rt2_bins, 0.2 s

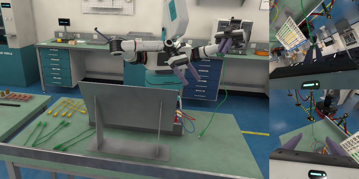R 477 -5 298, 67 37 -64, 48 -88 0, 109. L 639 32 495, 63 -66 -41, 77 59 23, 12. Base. Camera 1521 -591 725, -89 22 -39, 23 97 3

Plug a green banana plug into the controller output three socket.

0 128 128 128 128 128 128 38 128 128 139 128 128 128 255 128 128 128
